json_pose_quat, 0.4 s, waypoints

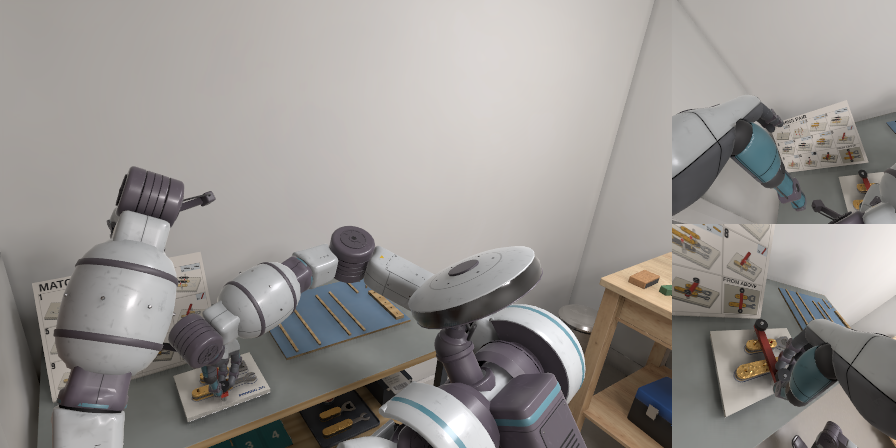R 625 268 72, 0 0 -100, 49 -87 0, 19, tips 22 37 153, 34 76 154, 9 77 154. L 660 397 449, 24 -8 -97, -97 -4 -24, 119, tips 22 14 152, 30 -130 154, 6 -130 154. Base. Camera -164 690 884, 64 -65 -40, -70 -71 3
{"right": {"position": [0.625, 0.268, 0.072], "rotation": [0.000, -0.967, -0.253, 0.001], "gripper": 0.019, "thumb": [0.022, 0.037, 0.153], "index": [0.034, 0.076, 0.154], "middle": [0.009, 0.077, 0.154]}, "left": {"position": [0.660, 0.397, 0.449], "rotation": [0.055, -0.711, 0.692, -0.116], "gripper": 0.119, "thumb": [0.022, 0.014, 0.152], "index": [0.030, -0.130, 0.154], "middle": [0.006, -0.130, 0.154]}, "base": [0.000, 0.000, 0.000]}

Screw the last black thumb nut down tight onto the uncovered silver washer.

{"right": {"position": [0.624, 0.268, 0.073], "rotation": [0.000, -0.961, -0.278, 0.001], "gripper": 0.023, "thumb": [0.022, 0.035, 0.153], "index": [0.034, 0.078, 0.155], "middle": [0.009, 0.078, 0.154]}, "left": {"position": [0.659, 0.397, 0.449]}}
